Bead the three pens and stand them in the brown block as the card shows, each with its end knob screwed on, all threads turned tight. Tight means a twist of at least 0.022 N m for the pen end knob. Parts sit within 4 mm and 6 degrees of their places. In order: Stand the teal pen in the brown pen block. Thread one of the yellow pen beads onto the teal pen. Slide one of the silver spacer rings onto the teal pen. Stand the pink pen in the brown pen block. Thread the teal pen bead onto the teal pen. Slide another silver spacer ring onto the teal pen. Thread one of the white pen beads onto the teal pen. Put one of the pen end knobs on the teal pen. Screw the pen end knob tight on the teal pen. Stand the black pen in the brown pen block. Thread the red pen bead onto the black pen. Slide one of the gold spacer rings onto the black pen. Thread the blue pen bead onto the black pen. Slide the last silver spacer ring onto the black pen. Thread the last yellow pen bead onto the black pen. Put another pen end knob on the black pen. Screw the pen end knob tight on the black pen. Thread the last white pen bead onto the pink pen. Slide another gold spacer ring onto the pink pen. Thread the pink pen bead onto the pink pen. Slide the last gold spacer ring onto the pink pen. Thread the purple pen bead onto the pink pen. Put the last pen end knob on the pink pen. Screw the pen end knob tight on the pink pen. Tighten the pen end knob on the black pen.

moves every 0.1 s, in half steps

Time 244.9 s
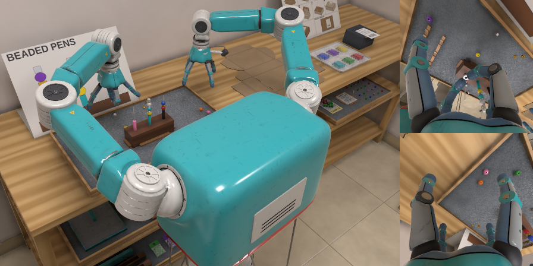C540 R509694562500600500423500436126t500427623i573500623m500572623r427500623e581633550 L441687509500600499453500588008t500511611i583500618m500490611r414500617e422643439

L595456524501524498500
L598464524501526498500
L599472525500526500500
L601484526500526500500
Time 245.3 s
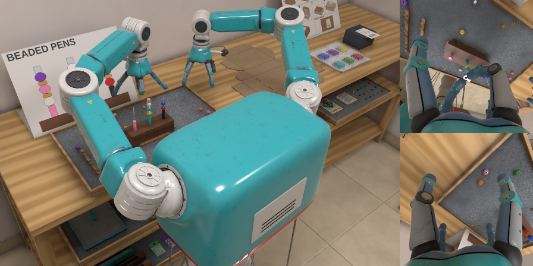C540 R509694562500600500423500436126t500427623i573500623m500572623r427500623e581633550 L463681515500600499471500596008t500511611i583500618m500490611r414500617e433639448

L599498525500524500500
L583508520501520498500
L560512513501514498500
L537510508502508501500
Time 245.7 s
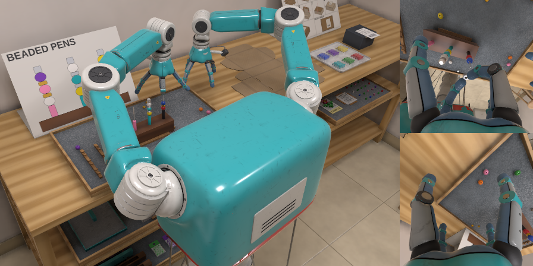C540 R509694562500600500423500436126t500427623i573500623m500572623r427500623e581633550 L479683519500600499485501599008t500511611i583500618m500490611r414500617e445639455

L519508504502506501500
L509502502
hold
hold
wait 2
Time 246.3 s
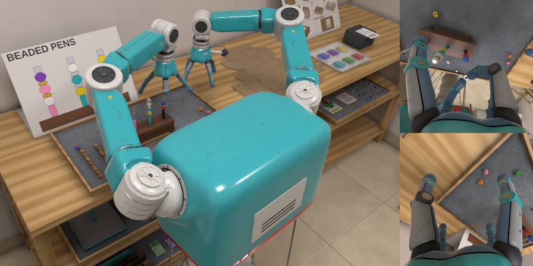C540 R509694562500600500423500436126t500427623i573500623m500572623r427500623e581633550 L480684520500600500487500599008t500511611i583500618m500490611r414500617e447640456

Rt500509500i491500500m500492500r509500500 L498500499
Rt500512500i487500500m500488500r512500500 L497504500
Rt500511500m500488500r511500500 L496504502
Rt500509499i490500499m500489499r510500499 L495504504
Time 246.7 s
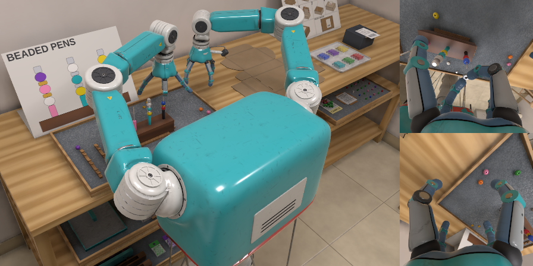C540 R509694562500600500423500436110t500438623i562500623m500562624r438500624e581633550 L480685520500600500486500599008t500511611i583500618m500490611r414500617e447640456

Rt500506500i489500500m500489500r511500500 L496506505
Rt500505500i488500500m500489500r511500500 L498506503
Rt500505500i488500500m500488500r512500500 L497506500
Rt500506500i488500500m500488500r512500500 L497506500
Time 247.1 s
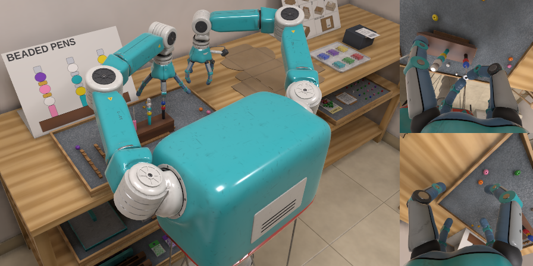C540 R509694562500600500423500436088t500446623i548500623m500548623r451500623e581633550 L478687521500600500486500599008t500511611i583500618m500490611r414500617e447641456

Rt500507500i488500500m500488500r512500500 L499506502
Rt500508500i488500500m500488500r512500500 L500508500
Rt500509500i488500500m500488500r512500500 L501508498
Rt500509500i488500500m500488500r512500500 L501508498
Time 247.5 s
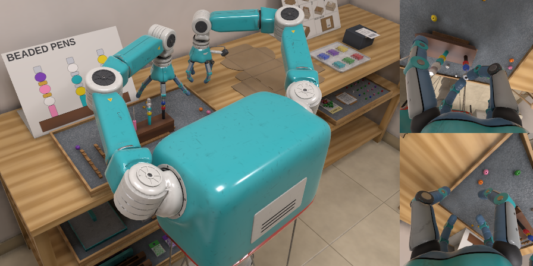C540 R509694562500600500423500436069t500454623i536500623m500536623r463500623e581633550 L478689521500600500486500599008t500511611i583500618m500490611r414500617e446643456

Rt500511500i488500500m500488500r512500500 L502508497
Rt500512500i488500500m500487500r513500500 L502508497
Rt500512500i489500500m500489500r512500500 L500506497
Rt500513500i494500500m500494500r506500500 L500508497
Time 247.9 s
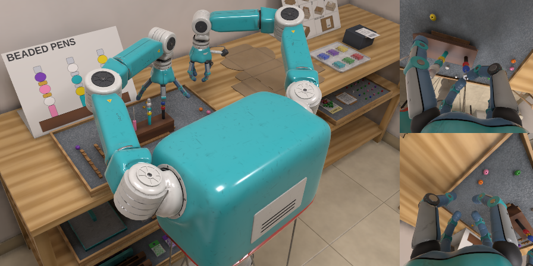C540 R509694562500600500423500436042t500468623i523500623m500523624r477500624e581633550 L478691521500600500486500599008t500511611i583500618m500490611r414500617e446644456

Rt500513500i495500500m500496500r505500500 L501508498
Rt500502499i496500498m500495498r505500498 L501506498
Rt500502498i493500497m500493497r507500497 L501508498
Rt500502499i498500499m500498499r502500499 L501508498
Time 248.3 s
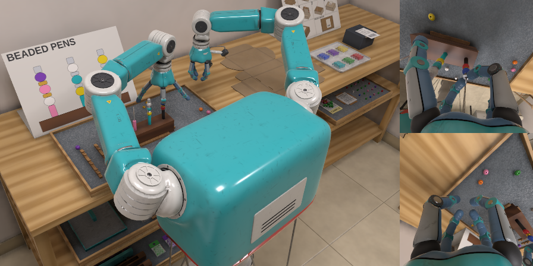C540 R509694562500600500423500436026t500476622i516500622m500516622r484500622e581633550 L478694521500600500486500599008t500511611i583500618m500490611r414500617e445645456

Rt500506499i496500499m500497499r504500499 L501504498
L501500498
hold
Rt500500502i504500502m500504502r496500502
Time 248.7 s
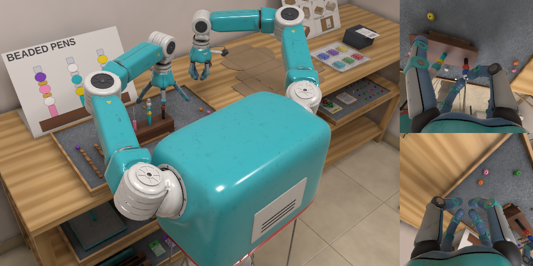C540 R509694562500600500423500436019t500482622i514500621m500514621r487500621e581633550 L478695521500600500486500599008t500511611i583500618m500490611r414500617e445645456

Rt500500501i501500500m500501500r499500500
Rt500500501i504500502m500504502r495500502 Lt500499499m500502499r498500499
Rr497500501 L501496498t500499500m500501500r499500500
L501494498t500502500m500498500
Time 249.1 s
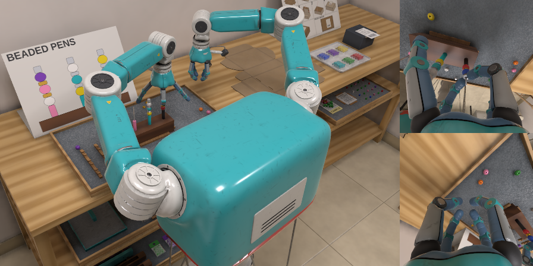C540 R509694562500600500423500436023t500481623i518500623m500518623r482500623e581633550 L478694521500600500486500599008t500511611i583500618m500490611r414500617e445645456

Rm500501500 L501492498t500503500m500497500
Ri501500500 L501490498t500505500m500495500
L501488498t500506500i507500496m500493500r494500496
R492498494500496500500 L501472498i510500494r495500497
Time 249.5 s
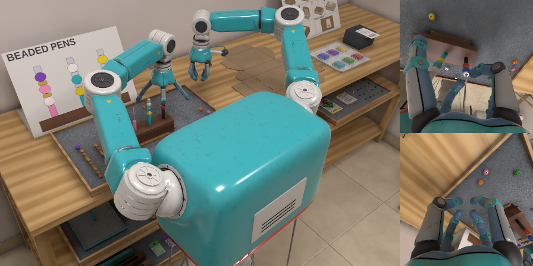C540 R509694562500600500424500436023t500481623i518500623m500518623r482500623e581633550 L478692521500600500486500599018t500516611i586500616m500485611r414500617e445645456

R476498482500492500500 L500444500t500503500i510500493r491500493
R455500466500486500500e461496495 L480438490i507500494r495500496
R436508452502480501500e440498493 L449458471i504500496r495500495
R425516443502476501500e429508491 L424478458i503500497r495500496
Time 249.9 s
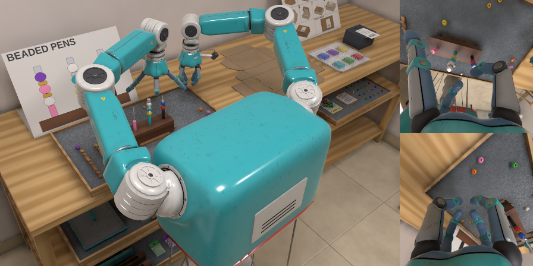C540 R498696554500600500432500426023t500481623i519500623m500518623r482500623e572633549 L471682517500600500486500599023t500518611i592500612m500482611r408500612e442639453

R422520444500474500500e424512488 L415488453i506500495m500499500
R425520443499474502500 L415492453
R425522443499476502500 L413492452
R425524443500476500500 L412494454i502500498
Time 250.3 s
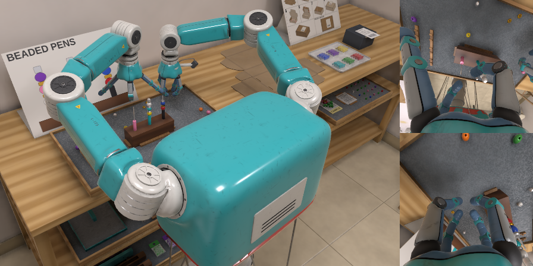C540 R481702542500600500448500415023t500481623i519500623m500518623r482500623e555637546 L451681507500600500486500599024t500518611i597500608m500481611r404500608e426639442

R425524443502476501500 L412496454
R425522443502476501500e423518462 L412498454
R424524445502474501500e421522455 L413502452i501500499
R424524445500474503500e423528452 L415512453i502500498
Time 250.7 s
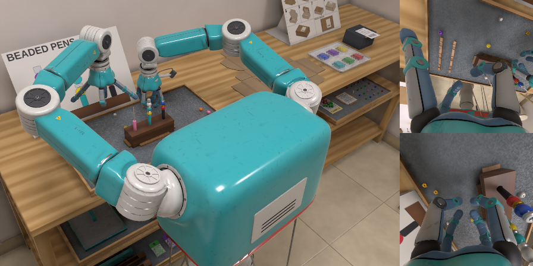C540 R464708530500600500465500406023t500481623i519500623m500518623r482500623e538642538 L432682497500600500486500599024t500518611i595500610m500481611r404500609e415640430

R425528443499476502500e425534446 L417524455
R428526446500476500500 L420532457
R431526448502478501500 L421540458
R446524459502482501500 L432540464
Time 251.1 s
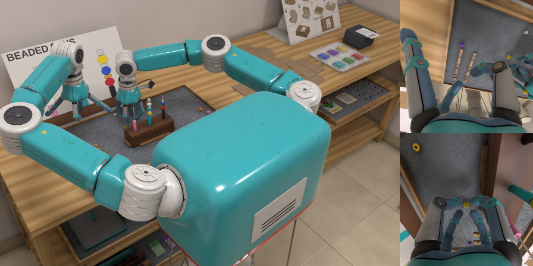C540 R448714519500600500482500402023t500481623i519500623m500518623r482500623e522650525 L414690488500600500486500599024t500518611i595500610m500481611r404500609e407645418

R465518473500486500500 L450528473
R481510486499492502500 L470516483
R492506491500496503500 L483508490
R495502496 L490502493
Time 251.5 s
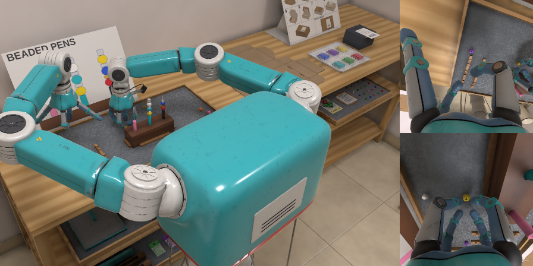C540 R444717516500600500487500401023t500481623i519500623m500518623r482500623e516654518 L407694485500600500487500599024t500518611i595500610m500481611r404500609e404647413

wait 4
L501498498
hold
hold
hold
Lt500503503i501500499m500498503r501500501
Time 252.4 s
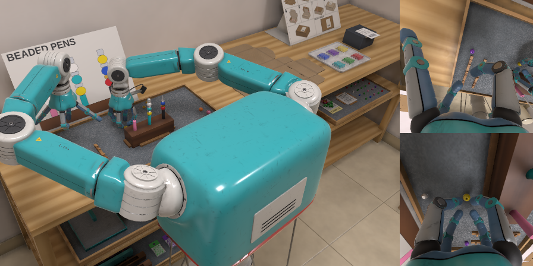C540 R444717516499600500487500401023t500481623i519500623m500518623r482500623e516654518 L407694485500600500486500599024t500518611i595500610m500481611r404500609e404647413

Lt500514510i496500503m500487510r506500505
Lt500531515i487500509m500467515r515500511
Lt500546510i481500511m500453510r520500512
Lt500541503i484500508m500457503r519500510
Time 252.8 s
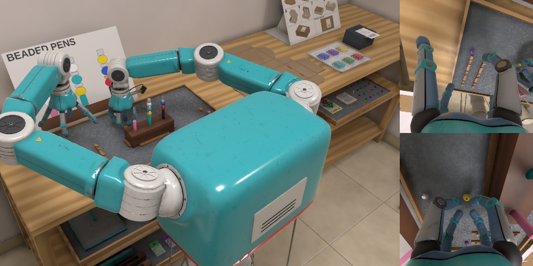C540 R444717516499600500487500401023t500481623i519500623m500518623r482500623e516654518 L407694485500600500486500599095t500554626i578500621m500446626r419500619e404647413

Lt500527498i491500504r512500506
hold
hold
hold
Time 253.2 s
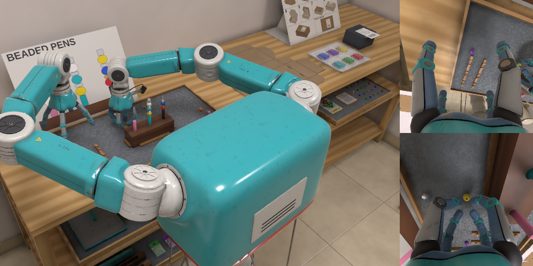C540 R444717516499600500487500401023t500481623i519500623m500518623r482500623e516654518 L407694485500600500486500599126t500573623i573500624m500428623r427500623e404647413

R509514502 Lt500491500i492500500m500508500r509500500
R514530505501500498500 Lt500488500i488500500m500512500r512500500
R509530504 Lr511500499
R503520500 Lt500492499i491500499m500510499r510500499
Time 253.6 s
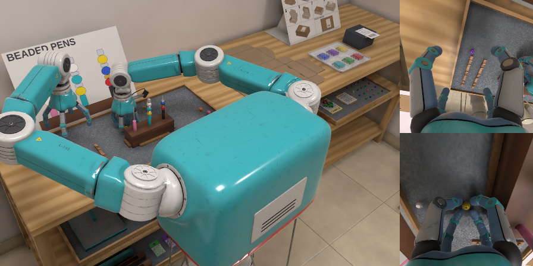C540 R445723517500600500487500401023t500481623i519500623m500518623r482500623e517656519 L407694485500600500486500599109t500562624i561500624m500439624r439500623e404647413

R501508498 L501496498t500494499i490500499m500510499r511500499
Lt500494499i490500499m500511499r512500500
Lt500494500i489500500m500512500r513500500
R501498498 Lt500493500i488500500m500513500r513500500
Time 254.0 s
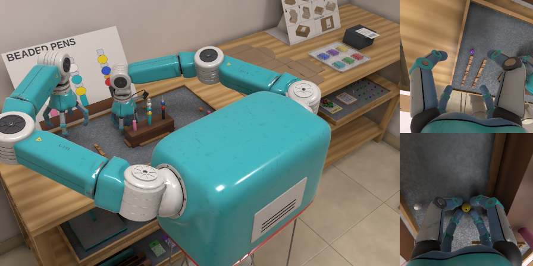C540 R445724517500600500487500401023t500481623i519500623m500518623r482500623e517657519 L407694485500600500486500599089t500554623i550500623m500451623r452500623e404647413

Lt500492500i488500500m500513500r513500500
Lt500492500i488500500m500512500r512500500
Lt500492500i488500500m500512500r512500500
Rr499500500 Lt500492500i488500500m500512500r512500500
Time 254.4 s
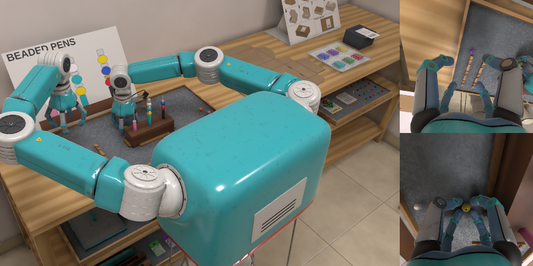C540 R445724517500600500487500401023t500481623i519500623m500518623r482500623e517657519 L407694485500600500486500599066t500544623i536500623m500465623r466500623e404647413

Lt500488500i488500500m500512500r512500500
Lt500488500i488500500m500512500r512500500
Lt500488500i488500500m500511500r510500500
Rt500505500i495500500m500495500r505500500 Lt500488500i495500500m500505500r505500500
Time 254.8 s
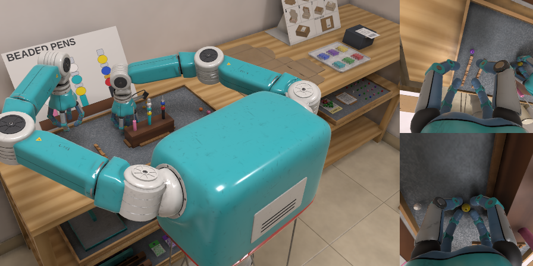C540 R445724517500600500487500401023t500482623i519500623m500518623r481500623e517657519 L407694485500600500486500599039t500531623i523500623m500478623r479500623e404647413

Lt500488500i494500500m500504500r504500500
Rt500505500i495500500 Lt500497500i497500499m500503499r503500499
Rt500505500i495500500m500495500r505500500 Lt500497498i490500497m500509497r509500497
Rt500505500i495500500m500495500r505500500 Lt500498500i499500500m500501500r501500500
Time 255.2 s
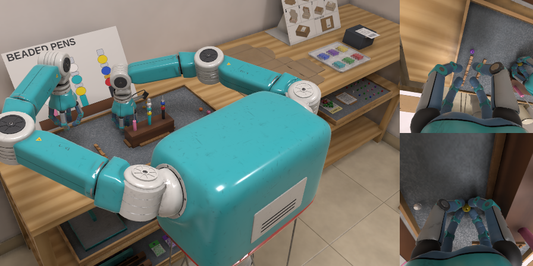C540 R445724517500600500487500401013t500487624i514500624m500514623r486500623e517657519 L407694485500600500486500599027t500523622i517500622m500483622r484500622e404647413

Rt500500499i495500500m500499500r505500500 Lt500495499i496500499m500504499r504500499
Rt500503498i496500498m500496498r504500498 Lt500495500i497500499m500503499r503500499
Rt500504497i494500496m500494496r506500496 Lt500499501i501500501m500498501r498500501
R501492498 Lt500499499i497500499m500502499r502500499
